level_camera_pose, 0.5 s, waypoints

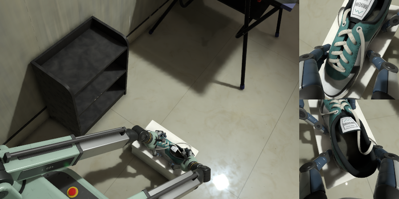R 298 1412 562, -30 74 60, 78 -18 61, 84, tips 0 -50 145, 12 49 147, -12 53 147. L 206 1411 628, 56 82 14, -17 27 -95, 93, tips 0 54 146, 12 -51 146, -12 -61 147. Camera 1571, 9 84 54, 99 -10 0
R574853391470574560578482561084t500500500i500500500m500500500 L552853407556582514483527405093t500500500i500500500m500500500

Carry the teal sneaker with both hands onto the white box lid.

R574853391470574560578483560113t500485500i500515500m500513500 L552853407555582513483527405124t500516499i500481500m500488500
